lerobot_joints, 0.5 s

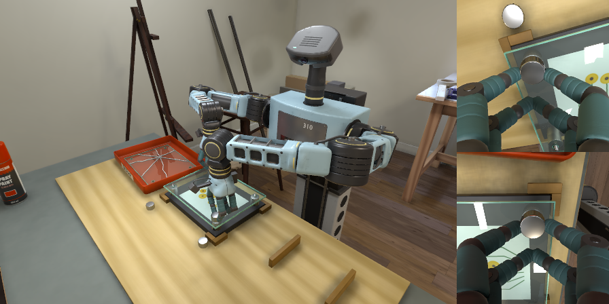R joints 101 71 -88 137 -79 96 66, 332 -221 81, 0 0 -100, -100 -1 0, 20, tips 17 -18 130, 19 18 131, -19 4 126, -19 -5 126. L joints 105 14 -98 83 -75 87 -37, 476 2 82, -1 0 -100, -26 -97 0, 20, tips 18 18 130, 19 -19 131, -19 -4 126, -19 5 126. Torso joints 725. Base. Camera 871 495 613, -58 -67 -47, -75 66 -2
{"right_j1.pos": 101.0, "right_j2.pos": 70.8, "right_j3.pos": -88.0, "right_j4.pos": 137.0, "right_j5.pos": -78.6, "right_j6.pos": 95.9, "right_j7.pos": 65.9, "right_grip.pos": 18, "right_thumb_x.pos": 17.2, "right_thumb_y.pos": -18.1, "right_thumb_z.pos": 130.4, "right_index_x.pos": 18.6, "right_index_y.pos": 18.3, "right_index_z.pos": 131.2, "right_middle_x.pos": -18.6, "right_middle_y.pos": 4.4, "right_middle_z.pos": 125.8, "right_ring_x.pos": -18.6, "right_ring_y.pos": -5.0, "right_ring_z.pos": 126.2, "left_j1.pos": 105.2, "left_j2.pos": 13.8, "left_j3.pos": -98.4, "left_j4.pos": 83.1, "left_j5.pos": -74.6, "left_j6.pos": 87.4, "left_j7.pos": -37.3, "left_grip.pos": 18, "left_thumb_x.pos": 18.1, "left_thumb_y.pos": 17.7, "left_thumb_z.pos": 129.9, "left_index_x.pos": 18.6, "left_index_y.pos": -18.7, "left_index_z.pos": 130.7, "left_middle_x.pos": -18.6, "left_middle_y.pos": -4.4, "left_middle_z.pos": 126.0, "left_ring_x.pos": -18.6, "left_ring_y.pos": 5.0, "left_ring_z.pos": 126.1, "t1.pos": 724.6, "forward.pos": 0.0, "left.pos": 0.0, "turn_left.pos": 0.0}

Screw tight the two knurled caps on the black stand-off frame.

{"right_j1.pos": 101.0, "right_j2.pos": 70.8, "right_j3.pos": -88.1, "right_j4.pos": 136.8, "right_j5.pos": -78.7, "right_j6.pos": 95.9, "right_j7.pos": 66.4, "right_grip.pos": 5, "right_thumb_x.pos": 18.1, "right_thumb_y.pos": 15.3, "right_thumb_z.pos": 111.6, "right_index_x.pos": 19.6, "right_index_y.pos": -28.7, "right_index_z.pos": 95.2, "right_middle_x.pos": -18.6, "right_middle_y.pos": -26.0, "right_middle_z.pos": 101.9, "right_ring_x.pos": -18.6, "right_ring_y.pos": 25.7, "right_ring_z.pos": 102.2, "left_j1.pos": 104.4, "left_j2.pos": 14.6, "left_j3.pos": -97.6, "left_j4.pos": 83.5, "left_j5.pos": -75.8, "left_j6.pos": 87.7, "left_j7.pos": -49.1, "left_grip.pos": 5, "left_thumb_x.pos": 18.6, "left_thumb_y.pos": -13.2, "left_thumb_z.pos": 112.9, "left_index_x.pos": 16.6, "left_index_y.pos": 27.2, "left_index_z.pos": 96.7, "left_middle_x.pos": -18.6, "left_middle_y.pos": 25.6, "left_middle_z.pos": 102.0, "left_ring_x.pos": -18.6, "left_ring_y.pos": -25.0, "left_ring_z.pos": 102.1, "t1.pos": 724.7, "forward.pos": 0.0, "left.pos": -0.1, "turn_left.pos": 0.0}
